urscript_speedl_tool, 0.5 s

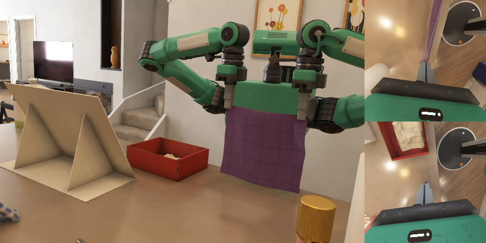R 152 128 934, 0 100 -1, 58 0 81, 2. L 331 129 802, 0 100 -1, 58 0 81, 2. Base. Camera 1286, 1 20 98, 100 -6 0

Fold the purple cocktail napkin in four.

speedl(in_tool([0.000, 0.014, -0.002, 0.00, 0.00, 0.00]), a=5) # right
rq_move(255) # right
speedl(in_tool([-0.001, 0.014, -0.003, 0.00, 0.00, 0.00]), a=5) # left
rq_move(254) # left
set_base([0.000, 0.000, 0.000])
